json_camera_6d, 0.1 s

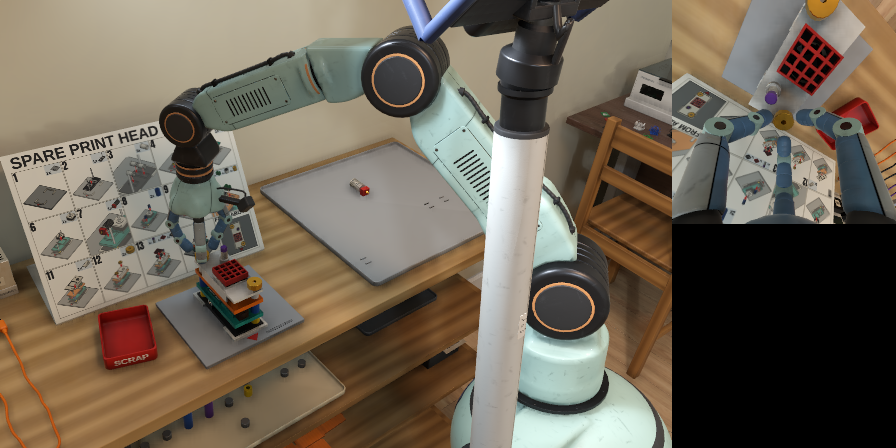R -237 42 1140, -6 82 57, -74 35 -57, 32, tips 0 -24 146, 21 12 146, -21 12 146. Base. Camera 826, 6 -82 -57
{"arm": {"position": [-0.237, 0.042, 1.140], "rotation": [0.671, 0.458, -0.583, -0.739, 0.353, -0.574], "gripper": 0.032, "thumb": [0.000, -0.024, 0.146], "index": [0.021, 0.012, 0.146], "middle": [-0.021, 0.012, 0.146]}, "base": [0.000, 0.000, 0.000]}

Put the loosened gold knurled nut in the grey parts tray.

{"arm": {"position": [-0.238, 0.049, 1.145], "rotation": [0.671, 0.458, -0.583, -0.739, 0.353, -0.574], "gripper": 0.032, "thumb": [0.000, -0.023, 0.146], "index": [0.021, 0.012, 0.146], "middle": [-0.021, 0.012, 0.146]}, "base": [0.000, 0.000, 0.000]}
